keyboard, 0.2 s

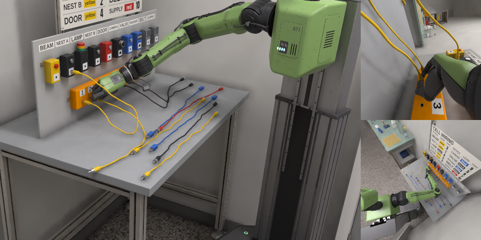R -288 596 1515, -70 69 17, -40 -19 -89, 3, tips 18 34 106, 18 58 108, 7 45 63, -10 43 55. Base. Camera 676, 2 40 92, 100 -6 0

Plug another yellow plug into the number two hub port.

> a2 w2 x3
